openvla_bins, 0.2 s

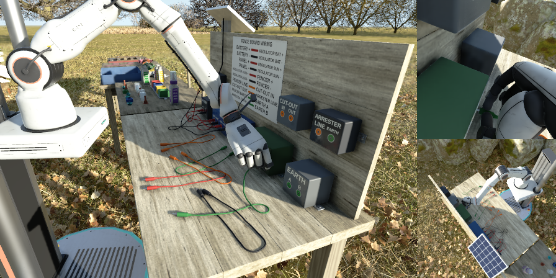R 186 101 904, 29 80 53, 36 42 -83, 0, tips 23 55 154, 28 80 157, 9 64 88, -14 62 79, -31 60 72. Base. Camera 495, 0 -91 -42

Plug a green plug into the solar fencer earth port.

129 128 129 128 128 128 0 129 132 126 129 124 125 128 128 129 128 128 128 128 128 128 128 128 128
